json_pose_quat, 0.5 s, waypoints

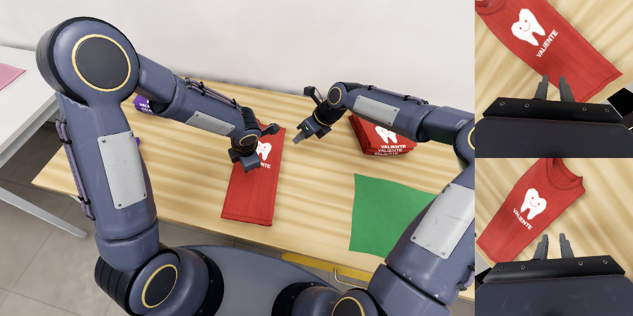R 572 -70 938, 6 33 -94, 79 -59 -16, 22. L 428 84 937, 18 -2 -98, -80 -58 -14, 22. Base. Head 14 56. Camera 43 17 1551, 54 13 -83, 24 -97 0
{"right": {"position": [0.572, -0.070, 0.938], "rotation": [0.136, -0.886, -0.431, -0.099], "gripper": 0.022}, "left": {"position": [0.428, 0.084, 0.937], "rotation": [0.034, -0.885, 0.457, -0.085], "gripper": 0.022}, "base": [0.000, 0.000, 0.000], "head": [0.242, 0.977]}

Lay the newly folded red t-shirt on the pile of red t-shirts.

{"right": {"position": [0.509, -0.057, 0.932], "rotation": [0.099, -0.734, -0.665, -0.097]}, "left": {"position": [0.493, 0.150, 0.932], "rotation": [-0.078, -0.724, 0.679, -0.093]}}
